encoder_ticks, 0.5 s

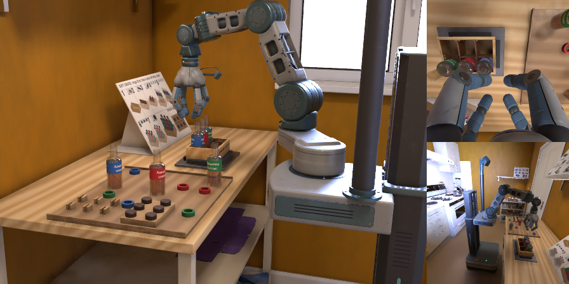R joints 60 -41 20 90 0 70 -65, 528 -273 992, 0 0 -100, 69 72 0, 37, tips 0 -28 157, 28 0 157, 0 28 158, -28 0 157. Torso joints 571. Base. Camera -70 1365 1331, 29 -93 -25, -95 -30 1
2728,1580,2275,3069,2046,2845,1311,37,0,-28,157,28,0,157,0,28,158,-28,0,157,571,0,0,2048

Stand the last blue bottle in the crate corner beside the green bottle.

2599,1553,2269,3054,2046,2868,1467,38,0,-28,157,28,0,157,0,28,158,-28,0,157,571,0,0,2048
